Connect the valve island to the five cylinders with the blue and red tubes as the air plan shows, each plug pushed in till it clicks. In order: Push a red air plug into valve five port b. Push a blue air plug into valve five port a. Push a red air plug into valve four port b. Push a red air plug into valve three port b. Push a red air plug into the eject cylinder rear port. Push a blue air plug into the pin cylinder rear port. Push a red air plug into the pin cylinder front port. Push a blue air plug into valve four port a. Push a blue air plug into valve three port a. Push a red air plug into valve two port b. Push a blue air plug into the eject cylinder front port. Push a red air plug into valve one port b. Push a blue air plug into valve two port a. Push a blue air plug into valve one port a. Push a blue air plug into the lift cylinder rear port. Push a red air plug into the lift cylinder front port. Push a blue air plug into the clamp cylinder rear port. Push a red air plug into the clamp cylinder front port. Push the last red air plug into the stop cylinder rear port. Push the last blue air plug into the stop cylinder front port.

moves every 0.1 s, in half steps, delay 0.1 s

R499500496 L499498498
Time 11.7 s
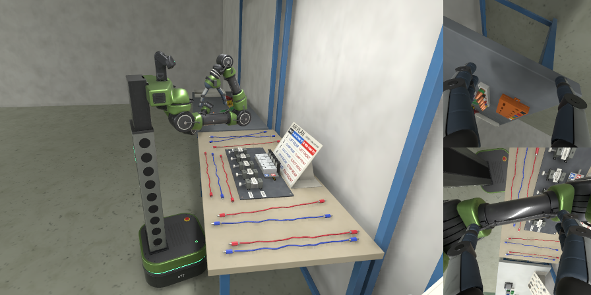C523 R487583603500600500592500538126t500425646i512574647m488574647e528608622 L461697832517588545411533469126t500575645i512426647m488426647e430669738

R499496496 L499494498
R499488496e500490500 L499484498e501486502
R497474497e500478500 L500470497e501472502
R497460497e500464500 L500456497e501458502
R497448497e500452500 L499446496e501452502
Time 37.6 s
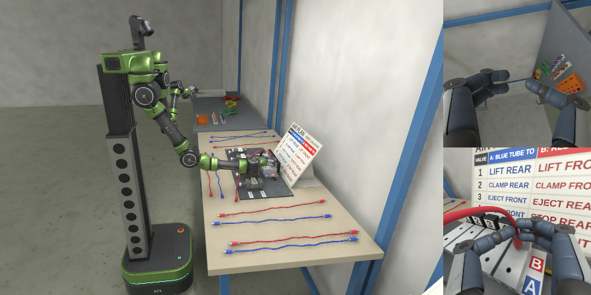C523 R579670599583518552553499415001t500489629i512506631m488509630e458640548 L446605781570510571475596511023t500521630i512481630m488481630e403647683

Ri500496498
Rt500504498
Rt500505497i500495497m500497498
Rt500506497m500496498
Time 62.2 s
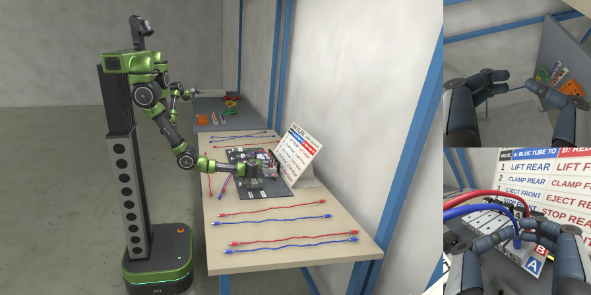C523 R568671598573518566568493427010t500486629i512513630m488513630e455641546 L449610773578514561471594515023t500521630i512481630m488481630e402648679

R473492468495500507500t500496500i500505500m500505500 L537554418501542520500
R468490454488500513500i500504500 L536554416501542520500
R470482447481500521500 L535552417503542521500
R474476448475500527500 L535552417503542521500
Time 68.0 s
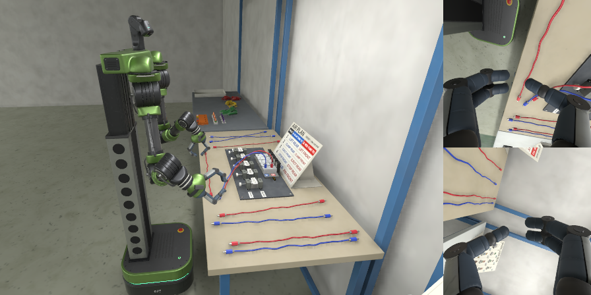C523 R506627458594517530503409542024t500479629i512520631m488520630e424646517 L465662594498599487596505527023t500521630i512481630m488481630e400651652

L479498463507518499500
L486498478504510499500
hold
hold
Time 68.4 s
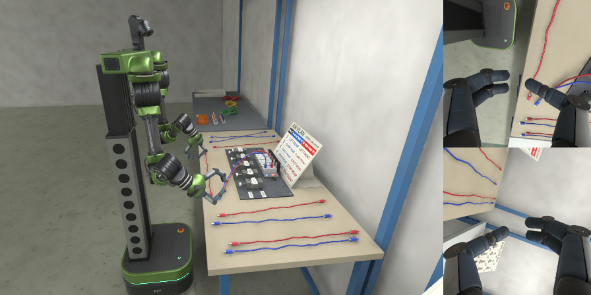C523 R506627458594517530503409542024t500479629i512520631m488520630e425646517 L461662587498600492599503516023t500521630i512481630m488481630e403651649

hold
hold
B500499500
B503493500
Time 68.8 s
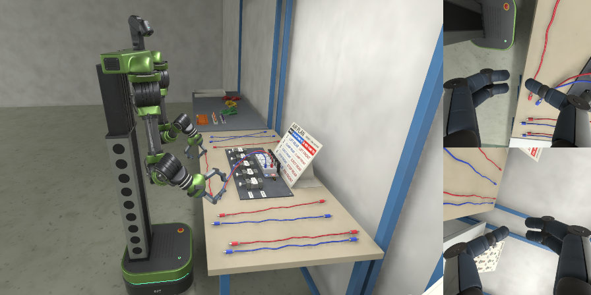C523 R506627458594517530503409542024t500479629i512520631m488520630e424646517 L461662586498600493599503515023t500521630i512481630m488481630e403651648

B509481500
B516467499
B521457499
B523451499
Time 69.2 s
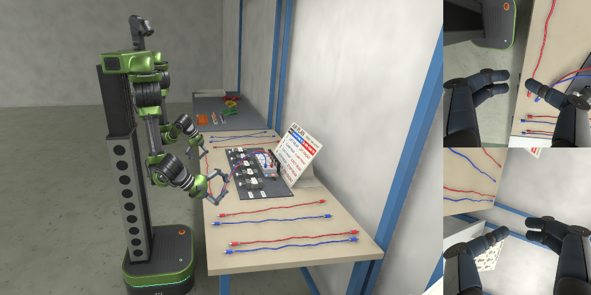C523 R509626452594517530502410543024t500479629i512520631m488520630e429646509 L464662581499600492599503515023t500521630i512481630m488481630e407651641

B524449499
B523452499
R494494508 B520459499
B515469499
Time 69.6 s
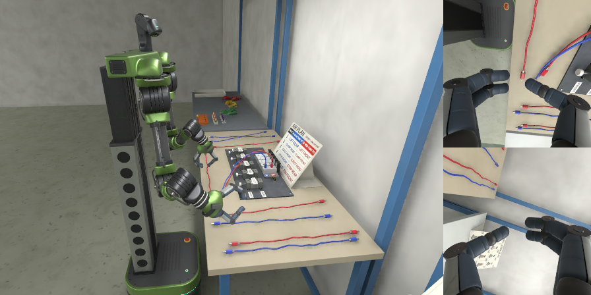C523 R523628429594517530503409542024t500479629i512520631m488520630e442646489 L479662558498600493599503515023t500521630i512481630m488481630e420651621

B508482500
hold
hold
hold
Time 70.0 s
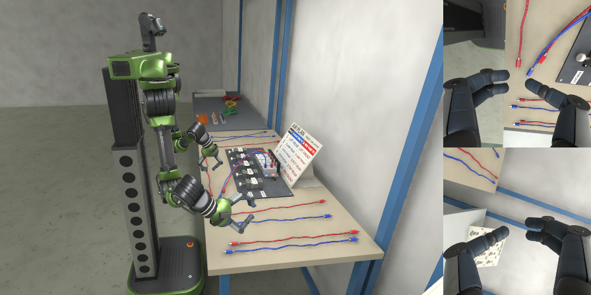C523 R528628421594517530503409542024t500479629i512520631m488520630e447647481 L484662550498600493599503515023t500521630i512481630m488481630e425651613

hold
hold
hold
hold
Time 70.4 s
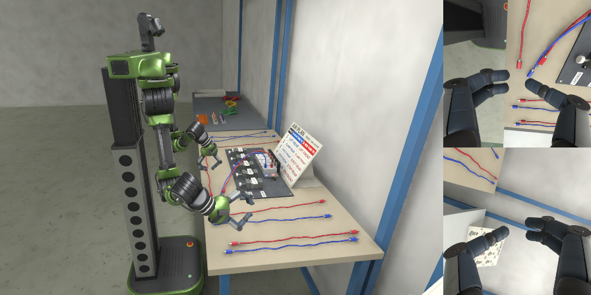C523 R527627422594517530503409542024t500479629i512520631m488520630e447646481 L483662551498600493599503515023t500521630i512481630m488481630e426651613

hold
hold
hold
hold
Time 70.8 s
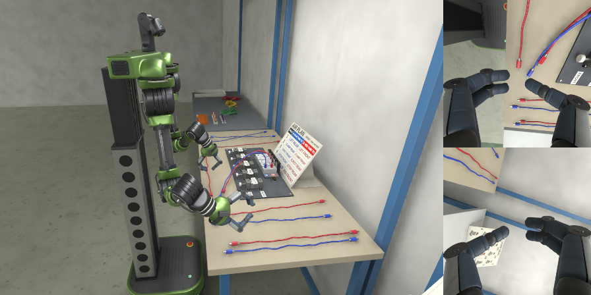C523 R528627422594517530503409542024t500479629i512520631m488520630e447646481 L483662550498600493599503515023t500521630i512481630m488481630e426651613

hold
L499524498
L499552498
L499576498500502500500
